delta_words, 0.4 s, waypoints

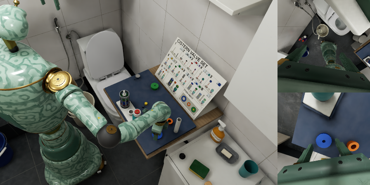R 112 1060 553, 0 100 0, 35 0 94, 72. L -528 723 1227, 0 100 0, 87 0 -50, 110. Base. Camera 1115, 1 79 61, 100 -1 0

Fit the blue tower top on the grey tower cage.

R down 23 away 1 tipaway 0 L right 0 B500500500
